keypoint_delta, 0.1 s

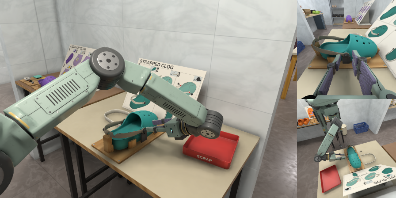R 25 430 712, -70 40 59, 65 2 76, 32. Base. Camera 527, 0 40 92, 100 -1 0

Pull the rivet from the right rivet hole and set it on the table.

R496510504499501499498499500 B500500500
